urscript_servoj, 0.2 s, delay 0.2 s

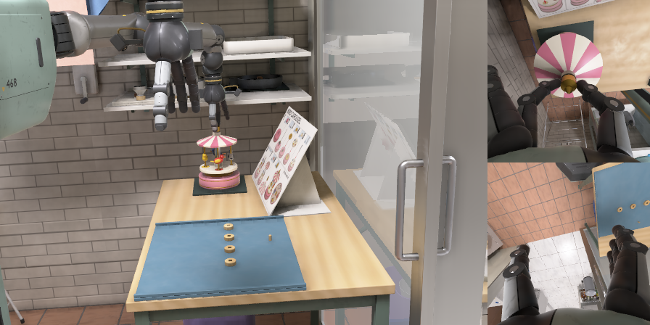R joints 138 30 -120 112 -72 37 77, 474 -152 443, 0 0 -100, 0 100 0, 126, tips 0 -75 145, 23 74 147, 0 74 147, -23 74 147. L joints 98 74 -117 34 -80 18 139, 370 790 224, 1 -1 -100, -3 -100 1, 23, tips 0 21 145, 23 -102 130, 0 -20 147, -23 -102 129. Torso joints 870. Base. Camera 703 -994 591, -13 95 -27, 99 12 -4
servoj([2.4170, 0.5255, -2.0901, 1.9588, -1.2559, 0.6404, 1.3439]) # right
rq_move(0) # right
set_thumb([0.000, -0.075, 0.145]) # right
set_index([0.023, 0.074, 0.147]) # right
set_middle([0.000, 0.074, 0.147]) # right
set_ring([-0.023, 0.074, 0.147]) # right
servoj([1.7093, 1.2908, -2.0486, 0.5892, -1.4027, 0.3157, 2.4261]) # left
rq_move(208) # left
set_thumb([0.000, 0.021, 0.145]) # left
set_index([0.023, -0.102, 0.130]) # left
set_middle([0.000, -0.020, 0.147]) # left
set_ring([-0.023, -0.102, 0.129]) # left
set_torso([0.870])
set_base([0.000, 0.000, 0.0000])

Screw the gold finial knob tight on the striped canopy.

servoj([2.4185, 0.5264, -2.0904, 1.9585, -1.2569, 0.6418, 1.3422]) # right
servoj([1.8339, 1.2910, -2.2645, 0.6563, -1.3482, 0.3957, 1.5903]) # left
rq_move(246) # left
set_thumb([0.000, 0.003, 0.137]) # left
set_index([0.023, -0.093, 0.137]) # left
set_middle([0.000, 0.008, 0.134]) # left
set_ring([-0.023, -0.094, 0.137]) # left
set_base([0.000, 0.000, 0.0003])
